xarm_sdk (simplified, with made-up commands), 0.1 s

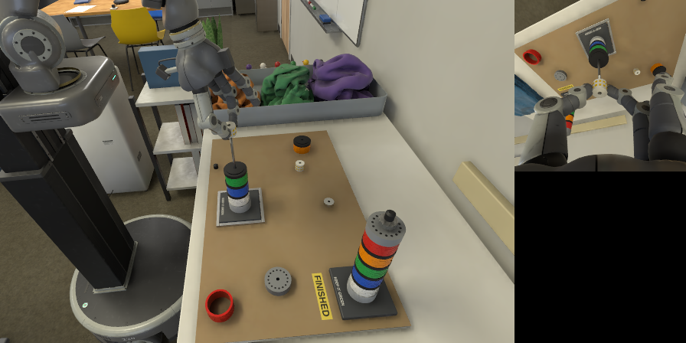R 494 -221 287, 26 -5 -96, 41 91 6, 20, tips 0 -24 175, 30 101 174, 0 20 178, -30 95 176. Base. Camera 520 -766 626, 4 75 -67, 99 -10 -5
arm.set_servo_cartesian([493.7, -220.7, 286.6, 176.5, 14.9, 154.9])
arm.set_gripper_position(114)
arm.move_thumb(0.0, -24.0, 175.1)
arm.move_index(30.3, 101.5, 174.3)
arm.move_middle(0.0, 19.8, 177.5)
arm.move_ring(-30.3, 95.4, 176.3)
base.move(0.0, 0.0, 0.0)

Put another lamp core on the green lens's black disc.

arm.set_servo_cartesian([493.5, -220.5, 283.3, 176.5, 14.9, 154.8])
arm.set_gripper_position(34)
arm.move_thumb(0.0, -11.8, 170.5)
arm.move_index(30.3, 107.9, 169.7)
arm.move_middle(0.0, -0.2, 169.6)
arm.move_ring(-30.3, 95.3, 176.3)
base.move(-0.1, 0.0, 0.0)
